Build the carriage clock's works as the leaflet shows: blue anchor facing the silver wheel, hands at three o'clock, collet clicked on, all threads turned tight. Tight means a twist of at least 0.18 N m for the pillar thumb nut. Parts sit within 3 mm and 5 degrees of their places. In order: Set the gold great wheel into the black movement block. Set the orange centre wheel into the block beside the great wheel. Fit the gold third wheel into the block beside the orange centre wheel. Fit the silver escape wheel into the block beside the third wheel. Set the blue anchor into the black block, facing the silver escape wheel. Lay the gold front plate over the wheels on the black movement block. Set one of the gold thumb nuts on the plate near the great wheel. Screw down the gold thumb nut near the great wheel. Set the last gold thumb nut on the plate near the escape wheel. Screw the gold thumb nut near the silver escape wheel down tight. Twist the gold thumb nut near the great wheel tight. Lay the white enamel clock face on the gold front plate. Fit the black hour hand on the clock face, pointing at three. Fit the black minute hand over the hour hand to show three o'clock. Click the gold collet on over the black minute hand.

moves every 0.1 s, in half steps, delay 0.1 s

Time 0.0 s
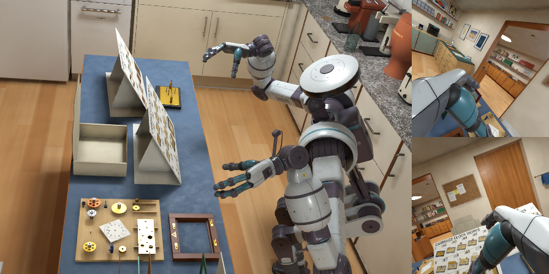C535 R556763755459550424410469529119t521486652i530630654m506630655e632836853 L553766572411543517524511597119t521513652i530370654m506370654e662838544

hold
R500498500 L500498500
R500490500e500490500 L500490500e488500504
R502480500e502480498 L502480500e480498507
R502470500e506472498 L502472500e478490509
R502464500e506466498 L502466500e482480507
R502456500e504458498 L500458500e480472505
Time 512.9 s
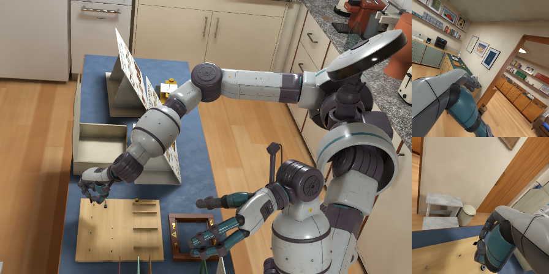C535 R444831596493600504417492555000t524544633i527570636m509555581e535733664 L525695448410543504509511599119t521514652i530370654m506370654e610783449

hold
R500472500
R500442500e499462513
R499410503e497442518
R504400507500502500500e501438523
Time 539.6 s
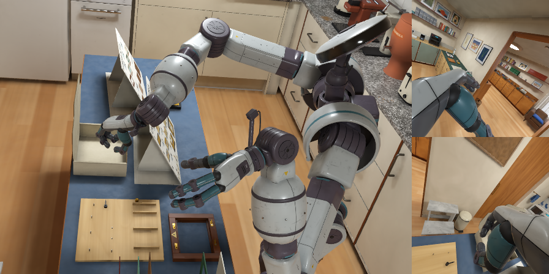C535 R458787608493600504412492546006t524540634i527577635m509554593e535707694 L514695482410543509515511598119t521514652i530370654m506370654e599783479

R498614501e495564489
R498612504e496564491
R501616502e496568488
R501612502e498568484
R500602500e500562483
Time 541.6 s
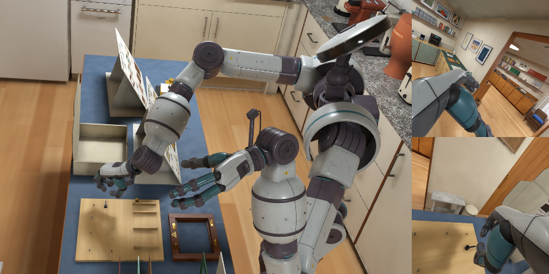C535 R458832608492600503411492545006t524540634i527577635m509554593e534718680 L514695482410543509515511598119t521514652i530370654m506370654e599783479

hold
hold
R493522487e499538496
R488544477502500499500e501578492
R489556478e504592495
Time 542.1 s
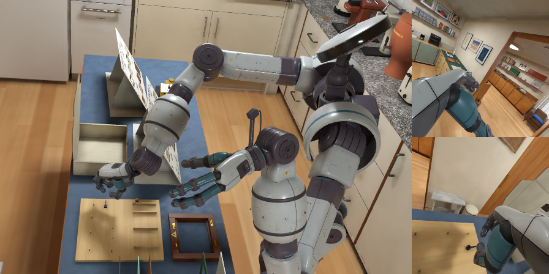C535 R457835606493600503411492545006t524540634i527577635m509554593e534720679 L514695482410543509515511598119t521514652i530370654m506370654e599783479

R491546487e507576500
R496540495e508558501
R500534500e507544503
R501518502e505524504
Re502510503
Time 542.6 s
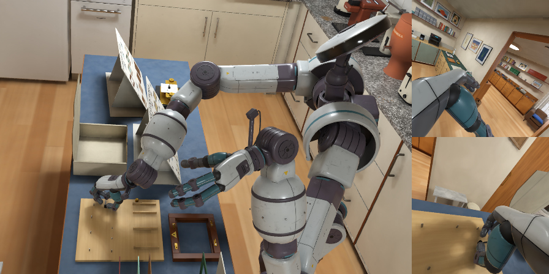C535 R456846604493600504411492546006t524540634i527577635m509554593e535739678 L514695482410543509515511598119t521514652i530370654m506370654e599783479

hold
R502504499
hold
hold
hold
R498502501e502512506
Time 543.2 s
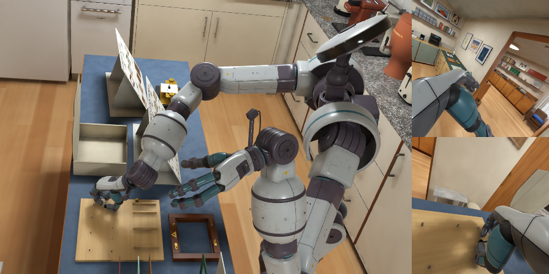C535 R456846604493600504411492545006t524540634i527577635m509554593e535740679 L514695482410543509515511598119t521514652i530370654m506370654e599783479

R498504501e504520509
R500508503e504524509
R500504503e504520509
R500506503e506522508
R500500500e499498498
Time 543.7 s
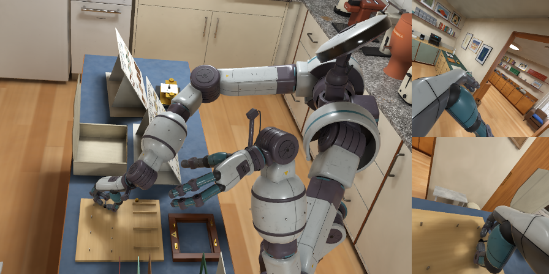C535 R455847604493600504411492545006t524540633i527577635m509554593e536744681 L514695482410543509515511598119t521514652i530370654m506370654e599783479

hold
hold
hold
hold
hold
R499498498e501506502
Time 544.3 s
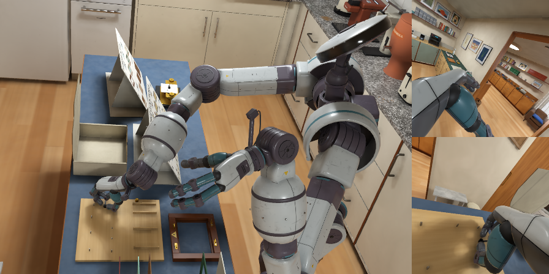C535 R455847604493600503411492545005t524540633i527577635m509554593e536744681 L514695482410543509515511598119t521514652i530370654m506370654e599783479

R498494497e502512503
hold
hold
hold
hold
Rt500502500i500498500
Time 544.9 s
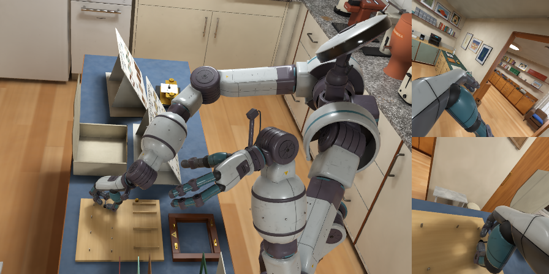C535 R455846604493600504411492545006t524540633i527577635m509554593e536745681 L514695482410543509515511598119t521514652i530370654m506370654e599783479

Rt500505500i500495500
hold
Rt500504500i501495500
Rt500503500i501495500
Rt500499500i500499500
Rt500500498i500498498m500500498
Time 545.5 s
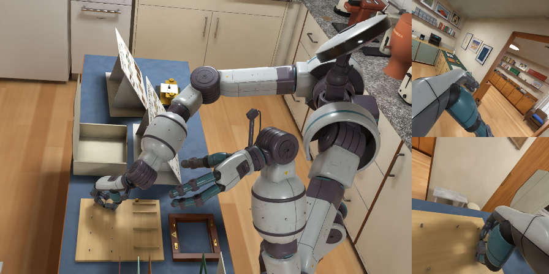C535 R455846604493600504411492545000t524544634i527571636m509554593e536745681 L514695482410543509515511598119t521514652i530370654m506370654e599783479

Rm500500496
Rt500503499i500497499
Rm500500496
Rm500500497
Rm500500497
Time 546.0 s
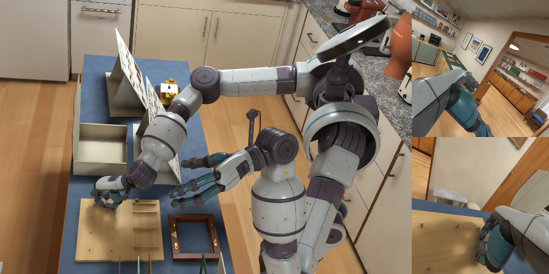C535 R455846604493600504411492545000t524544633i527571636m509555589e536745681 L514695482410543509515511598119t521514652i530370654m506370654e599783479

hold
hold
R500496500
R500488500
R500478500
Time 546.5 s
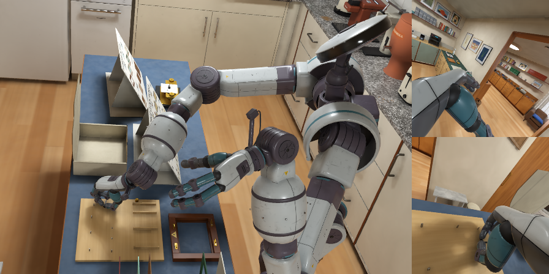C535 R455846604493600504411492545000t524544633i527571636m509555586e536745681 L514695482410543509515511598119t521514652i530370654m506370654e599783479

R500468500
R500454500
R500446500
R500450500e495466511
R500462500e496470505
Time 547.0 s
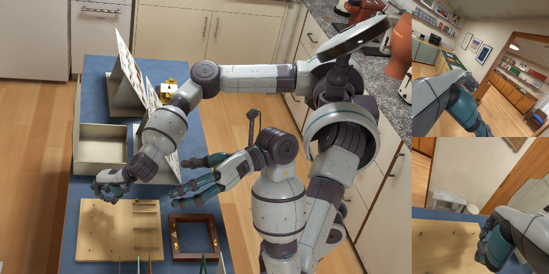C535 R455836604493600503411492545000t524544633i527571636m509555586e535740684 L514695482410543509515511598119t521514652i530370654m506370654e599783479

R500478500
hold
hold
hold
hold
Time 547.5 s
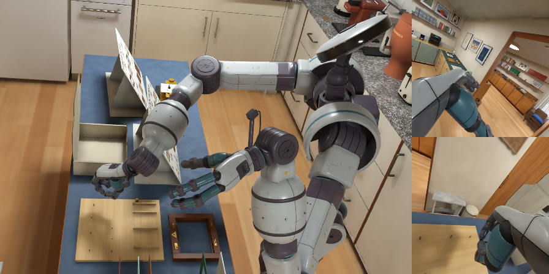C535 R455831604493600504411492545000t524544633i527571636m509555586e535736685 L514696482410543509515511598119t521514652i530370654m506370654e599783479

hold
R500472500
R500440500
R500406503e496444518
R503398508501498502500e498434524
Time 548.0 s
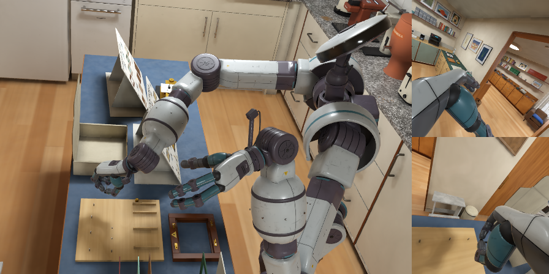C535 R455825604493600504411492545000t524544633i527571636m509555586e535733686 L514695482410543509515511598119t521514652i530370654m506370654e599783479

R508394524501494504500t501503499e502430548
R514404544502488506500i501497498m500500499e510434572
R520418572503484510500i501496498m500500498e518438598
R523430587503480515500e527444613
R526440597503478515500t501504498m500500498e538450621
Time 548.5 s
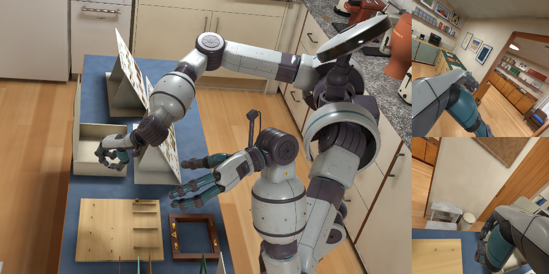C535 R457800612486599504409486538000t524544634i527571636m509555585e536716701 L514696482410543509515511598119t521514652i530370654m506370654e599784479

R526442597503478515500e545454621
R525438596503478515500e554456619
R527444596503478515500e562464618
R527444596504478516500e570468617
R526442597504478516500e577470614
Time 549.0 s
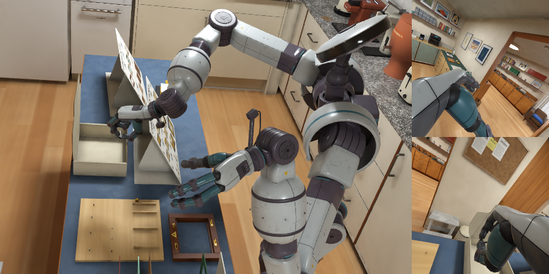C535 R463784637471596503406471519000t525544634i527570636m509555583e548704732 L514695482410543509515511598119t521514652i530370654m506370654e599784479

R527446599503478515500e585478611
R525446600505478514500e593482608
R526456602507478510500e598484602
R526464605509478506500e602486594
R525470607511478505500e605486585
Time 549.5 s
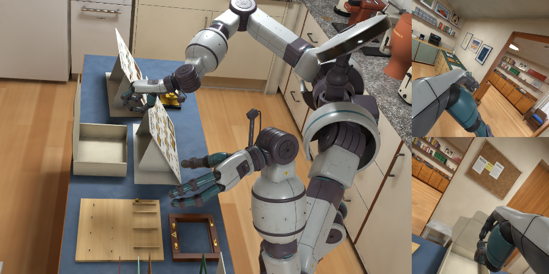C535 R469770662458591500409458499000t525544634i527570636m509555583e570699761 L514696482410543509515511598119t521514652i530370654m506370654e599784479

R527476609513478501500e604484573
R525488610515480497500e601484565
R525488610516480496500e596484554
R525492610516482496500e593488547
R527492609516482496500e592506545
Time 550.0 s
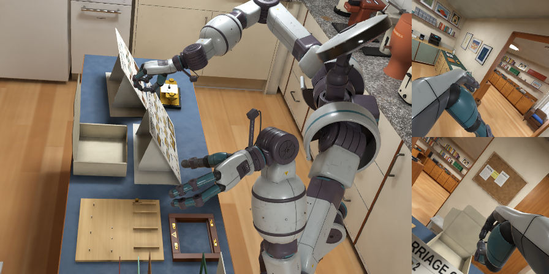C535 R476764691457590504412459476000t525544634i527570636m509555583e596695779 L514695482410543509515511598119t521514652i530370654m506370654e599784479

R525488607518482497500e589518542
R525496610518482494500e585532540
R525490610516480496500e582528532
R525490610516480496500e579526527
R525494610516480496500e568520520
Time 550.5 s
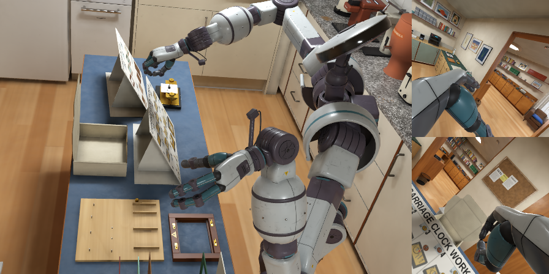C535 R482762720459590510417467456000t525544634i527570636m509555583e619700790 L514695482410543509515511598119t521514652i530370654m506370654e599783479

R527502609518480494500e564524518
R525510607514480492500e555530515
R525526607510480490500e543530511
R522542605505480486500
R518552598502480486500
